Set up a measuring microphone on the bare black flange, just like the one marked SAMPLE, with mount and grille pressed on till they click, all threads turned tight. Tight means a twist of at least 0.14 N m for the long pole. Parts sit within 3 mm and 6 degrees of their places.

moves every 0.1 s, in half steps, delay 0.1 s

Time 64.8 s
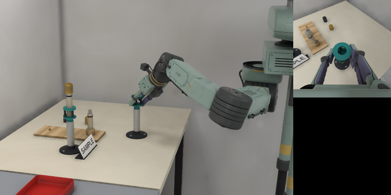C516 R489611623453569555575500566042e554581508

R500520500
R500524500
hold
hold
R498514501
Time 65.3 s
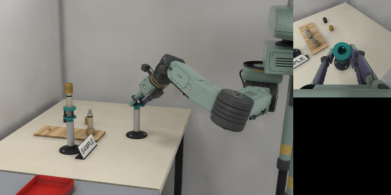C516 R490611623451568555575501566042e555582507

R500508500
R500502500
R500496500
hold
hold
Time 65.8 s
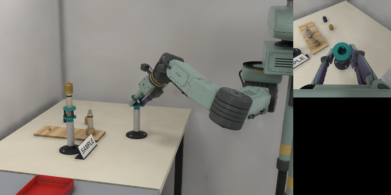C516 R490611623452569554575500566042e554581508

R500496500500500500518
hold
hold
hold
hold
